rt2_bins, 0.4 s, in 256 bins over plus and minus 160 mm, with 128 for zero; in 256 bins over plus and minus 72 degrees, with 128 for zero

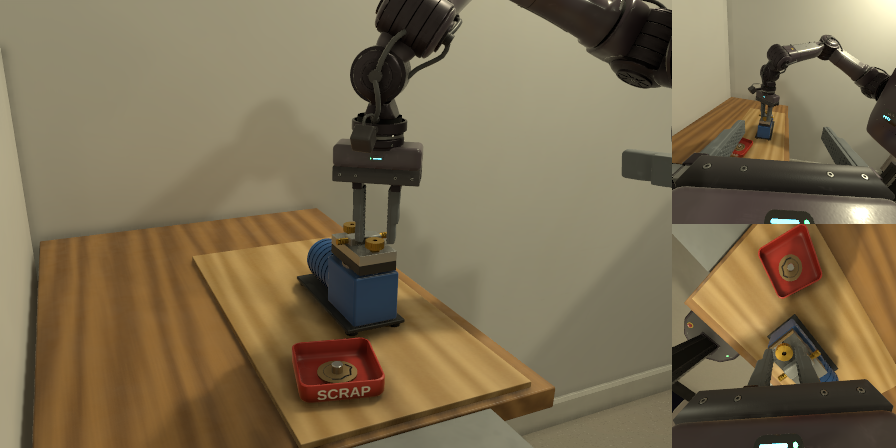R 571 -208 153, 0 -1 -100, 80 -60 0, 31. L 512 173 334, -3 -99 -10, -100 2 7, 110. Base. Camera 963 470 434, -42 -85 -33, -90 44 1

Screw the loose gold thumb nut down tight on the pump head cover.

0 127 128 124 129 128 202 223 128 128 128 128 128 128 0 128 128 128
